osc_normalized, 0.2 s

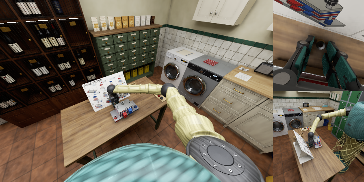R 758 -54 21, 0 0 -100, 19 -98 0, 30. Base. Camera 126 -32 813, 66 -27 -70, -38 -92 0

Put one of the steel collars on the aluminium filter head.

[0.000, -0.002, -0.003, 0.000, 0.000, 0.000, 1.00, 0.000, 0.000, 0.000]
